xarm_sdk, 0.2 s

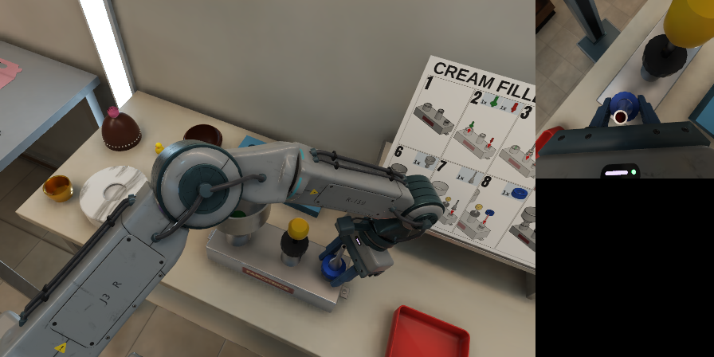R 544 -242 90, -35 30 -89, 65 76 0, 46. Camera 219 -242 765, 53 26 -81, 51 -86 6
arm.set_servo_cartesian([544.3, -242.0, 90.5, 179.7, -27.2, 139.9])
arm.set_gripper_position(357)

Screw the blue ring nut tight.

arm.set_servo_cartesian([546.3, -240.9, 91.3, 180.0, -27.6, 111.8])
arm.set_gripper_position(280)
